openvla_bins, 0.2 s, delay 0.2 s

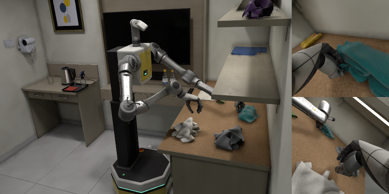R 330 93 1723, 24 91 35, 97 -21 -13, 22, tips 15 32 134, 25 70 135, 7 70 136, -11 70 131. L 729 103 1992, 21 95 23, -78 31 -54, 21, tips 16 -33 134, 25 -73 136, 6 -67 136, -11 -59 131. Base. Camera 887, -7 -93 -36

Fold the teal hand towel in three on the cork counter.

128 128 128 128 128 128 54 128 128 128 128 128 128 128 128 128 128 128 128 128 128 128 128 128 128 1 128 125 128 128 128 128 128 129 128 128 130 128 128 128 128
